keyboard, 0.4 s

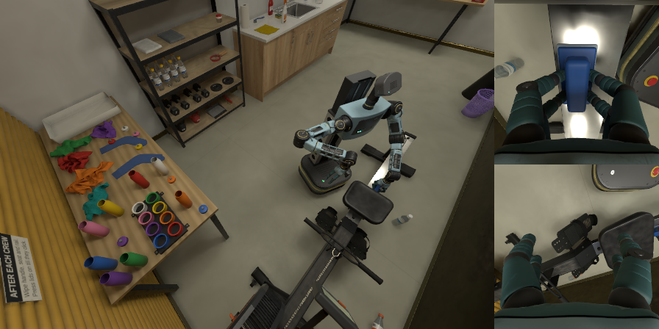R 560 1098 613, 0 100 0, 93 0 36, 112, tips 19 -66 131, 19 66 131, -19 66 131, -19 -66 131. L 1052 1453 688, 0 100 1, -70 -1 71, 23, tips 19 20 130, 19 -19 130, -19 -19 131, -19 20 131. Base. Camera 1869, -4 83 56, 100 5 0

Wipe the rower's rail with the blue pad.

L> a25 r1 s25 x15 B 0 0 0.1
